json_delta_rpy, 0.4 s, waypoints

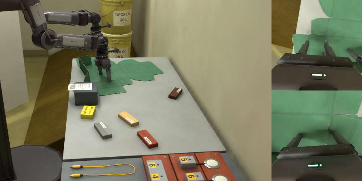R 498 -107 16, 10 0 -99, 0 -100 0, 110. L 572 138 85, 13 -6 -99, -12 -99 5, 55. Base. Camera -217 -1753 776, 44 79 -43, 88 -48 3

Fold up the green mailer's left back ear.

{"right": {"position": {"x": -6.8, "y": 1.2, "z": -16.6}, "rotation": {"roll": -0.1, "pitch": 0.7, "yaw": 0.5}}, "left": {"position": {"x": 50.3, "y": 4.7, "z": -41.1}, "rotation": {"roll": -1.7, "pitch": -1.8, "yaw": 0.0}}, "base": {"forward": 0.1, "left": -0.1, "turn_left": 0.0}}
